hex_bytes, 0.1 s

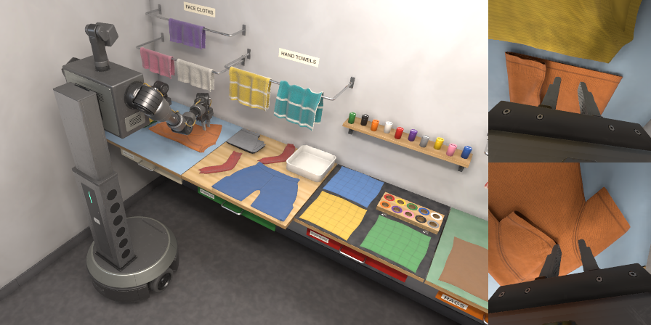R -203 1279 2089, 6 99 9, 57 -11 81, 32. L -489 1279 2208, 0 100 0, 58 0 82, 32. Base. Camera 2112, 2 60 80, 100 -3 0

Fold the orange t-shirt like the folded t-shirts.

800800800800800800B48800800800800800800B5A8DD800800
